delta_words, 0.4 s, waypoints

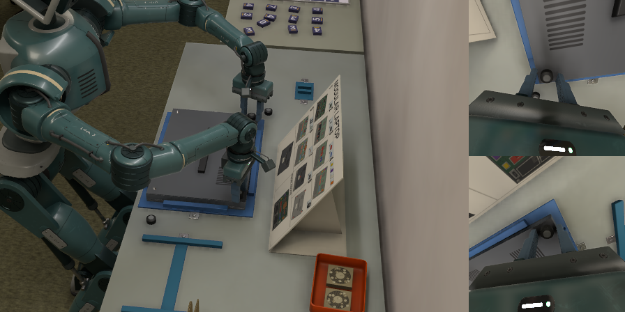R 34 1174 1260, 0 100 0, -38 0 -93, 38. L 72 1173 1600, 0 100 0, -88 0 48, 38. Base. Camera 1220, 1 64 77, 100 -2 0

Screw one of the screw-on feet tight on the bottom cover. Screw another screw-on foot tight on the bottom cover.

R right 0 ccw 49 close 16 L right 0 ccw 49 close 17 B500500500
